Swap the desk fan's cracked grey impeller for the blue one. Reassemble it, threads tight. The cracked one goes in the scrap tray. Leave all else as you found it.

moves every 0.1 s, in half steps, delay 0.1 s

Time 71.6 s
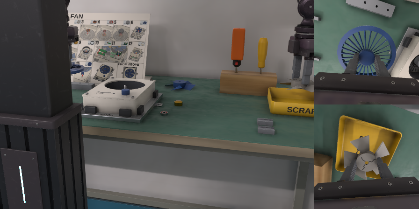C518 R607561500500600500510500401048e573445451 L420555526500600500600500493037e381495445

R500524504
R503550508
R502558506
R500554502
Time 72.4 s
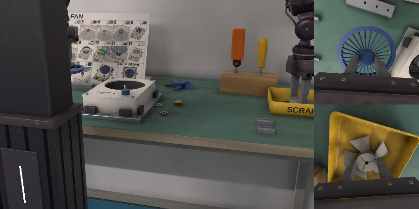C518 R607576501500600500510500401048e566457462 L420555526500600500600500493037e380495445

hold
hold
hold
hold
hold
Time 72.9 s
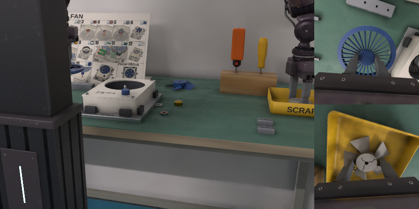C518 R607577501500600500510500401062e565458463 L420555526500600500600500493037e381495445

R496496498
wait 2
R490464501e523466480
R480432504
R455426510
R425438520
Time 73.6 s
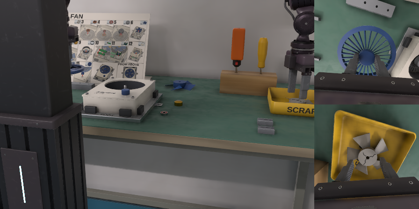C518 R606570502500600499510499401062e570450457 L420556527500600500600500493037e381495445

R408452529
R400466532
R396472534
R396474534
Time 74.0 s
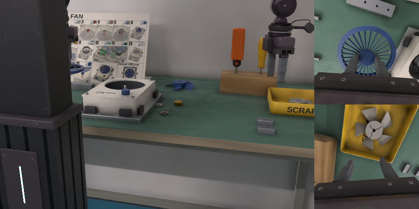C518 R587559507500600500510500401062e574444450 L420555526500600500600500493037e381495445

R398476536
R399476540
R401478548e488510547
R406482557e483512560
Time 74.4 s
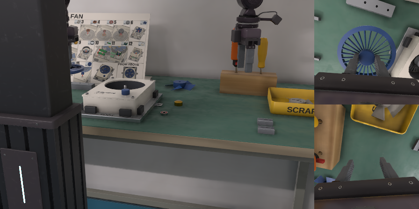C518 R565554516500600500510500401062e573444454 L420555526500600500600500493037e380495445

R413488567
R417492573
R424492580
R428496584
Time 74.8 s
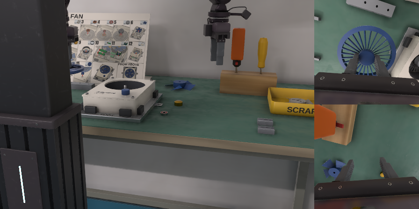C518 R545552530500600500510500401062e567448468 L420555526500600500600500493037e380495445

R432498585
R433498587
R433500587
R438508581
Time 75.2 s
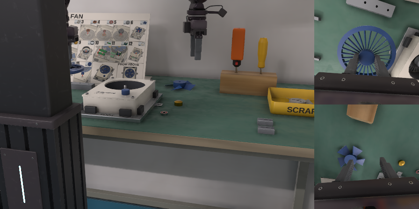C518 R530551549500600499510499401062e554452486 L420555526500600500600500493037e380495445

R454526558502500500500
R472540532
R491530511
hold
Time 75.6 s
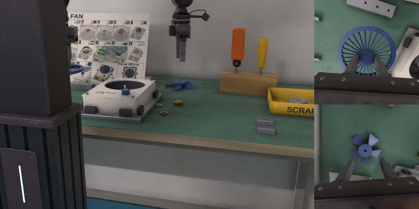C518 R520556562500600499510499401062e537455499 L420556527500600500600500493037e380495445

hold
hold
hold
R498498498
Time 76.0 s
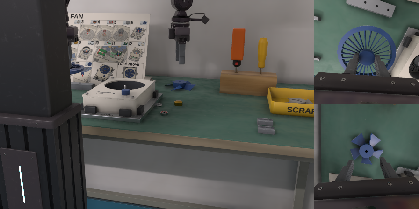C518 R520558563500600500510500401062e536456499 L420555526500600500600500493037e380495445

R498502498 L500504498
R500516498e492514507 L500516498e502518504
R500532496e494530504 L500532498e500536504
R498540498e494540504 L500540498e500544504
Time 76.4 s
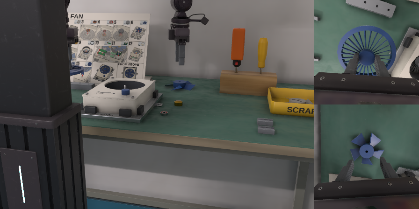C518 R520560563500600500510500401062e536457499 L420557526500600500600500493037e380496445

R500536498e496540502 L500536498e500542504
R500524498e496530502 L498526498e500532504
Le502514504
hold
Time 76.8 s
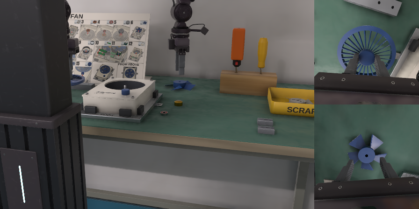C518 R520568563500600500510500401062e536465499 L420565526500600500600500493037e380505445

hold
hold
hold
R500522496
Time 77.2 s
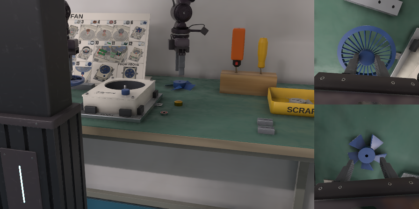C518 R520568563500600500510500401062e536465499 L420565526500600500600500493037e380505445

R500544496
R500548496
R500536496
R500520496
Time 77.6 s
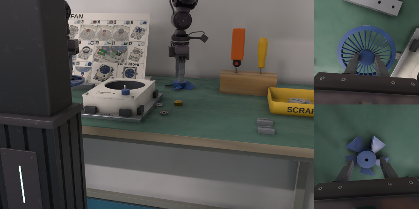C518 R520576563500600500510500401062e531469500 L420565526500600500600500493037e380505445

hold
hold
R500498498500500500460
R500498498500500500460
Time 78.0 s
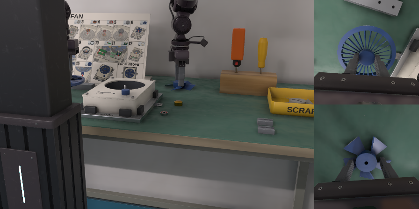C518 R520579563500600500510500401062e528470500 L420565526500600500600500493037e380505445

R500498498500500500460
R500498496
R500498494500500500460
R500498496502500500490
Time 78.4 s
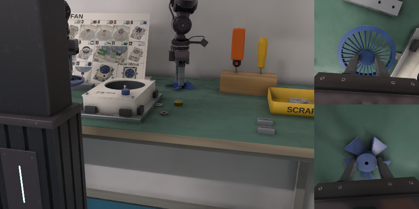C518 R520579563500600500510500401049e528470501 L420566526500600500600500493037e380505445

R500498496502500500490
R500498496500500500490
hold
R498498498
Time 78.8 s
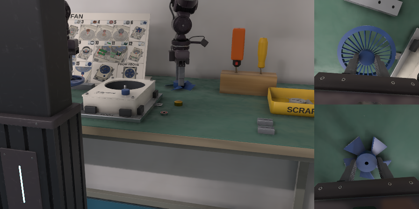C518 R520579563500600500510500401049e529470500 L420565526500600500600500493037e380505445

hold
hold
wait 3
R502500496
hold
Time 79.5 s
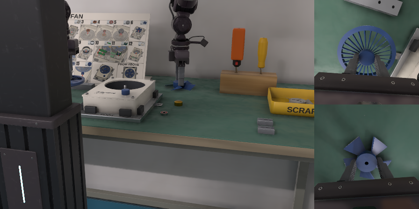C518 R520579563500600500510500401049e528470501 L420566526500600500600500493037e380505445

hold
R500468496
R497436492
R486422479
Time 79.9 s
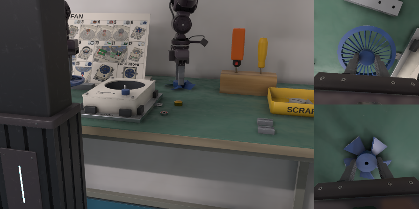C518 R520578563500600499510499401049e531469500 L420566526500600500600500493037e380505445

R469428464
R450448446
R433470431
R426486423
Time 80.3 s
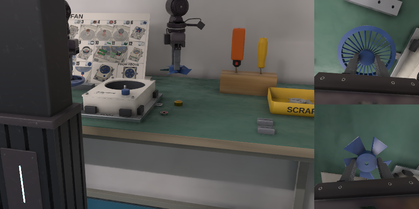C518 R514562556500600500510500401049e544465494 L420565526500600500600500493037e380505445

R426492421
R426492421e503508492
R426492423e498494506
R426492423e493486515
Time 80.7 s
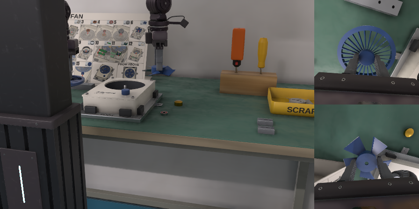C518 R498559539500600500510500401049e548467490 L420565526500600500600500493037e380505445

R426492421e485488519
R426492423e478488526
R432496425e472488530
R447508442e470494526
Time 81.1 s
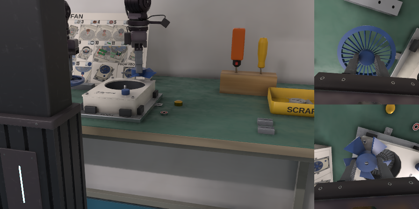C518 R481558522500600500510500401049e545464494 L420566526500600500600500493037e380505445

R465522463e473508514
R483518481500500500500
hold
hold
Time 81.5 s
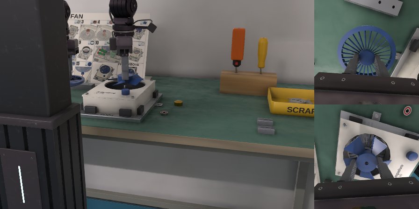C518 R473561513500600500510500401049e540465497 L420565526500600500600500493037e380505445

hold
hold
hold
hold
R500500500
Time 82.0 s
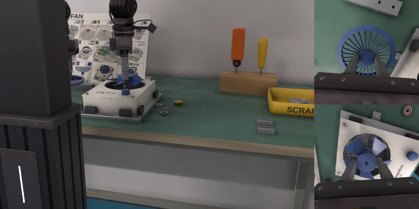C518 R473561513500600500510500401049e540465497 L420566526500600500600500493037e380505445

hold
hold
hold
R500502496
R498508496
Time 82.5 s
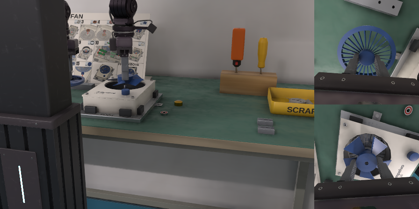C518 R473561513500600500510500401049e540465497 L420566526500600500600500493037e380505445

R498518498
R500524498
R500524498
R500520498
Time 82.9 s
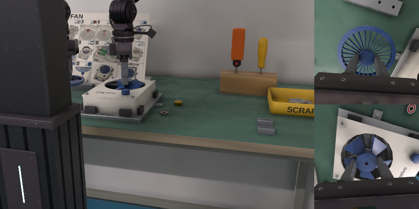C518 R473566513500600500510500401049e539467497 L420566526500600500600500493037e380505445

R502516498
R500512498
R500508498
R500508498
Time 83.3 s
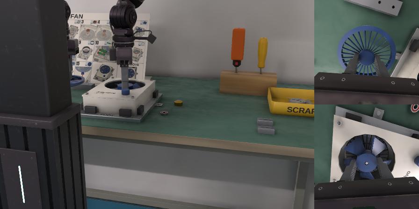C518 R473569513500600500510500401049e538469496 L420566526500600500600500493037e380505445

hold
hold
hold
R500506498
